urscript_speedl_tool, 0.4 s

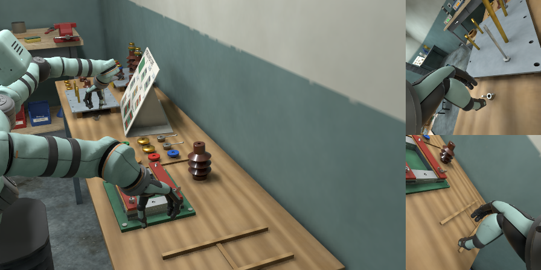R -107 541 793, 0 100 0, 80 0 60, 53, tips 12 7 104, 18 72 105, 3 72 105. L -472 627 1765, 0 100 -1, 91 -1 -41, 34, tips 13 -16 105, 17 -62 105, 3 -63 105. Base. Camera 1493, -1 40 92, 100 2 0

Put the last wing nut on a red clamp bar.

speedl(in_tool([0.000, 0.000, 0.000, 0.00, 0.00, 0.00]), a=5) # right
rq_move(88) # right
set_thumb([0.000, 0.000, 0.000]) # right
set_index([0.000, 0.000, 0.000]) # right
set_middle([0.000, 0.000, 0.000]) # right
speedl(in_tool([0.002, -0.003, 0.025, 0.00, 0.00, -0.07]), a=5) # left
rq_move(146) # left
set_thumb([0.000, 0.000, 0.000]) # left
set_index([0.000, 0.000, 0.000]) # left
set_middle([0.000, 0.000, 0.000]) # left
set_base([0.000, 0.000, 0.000])
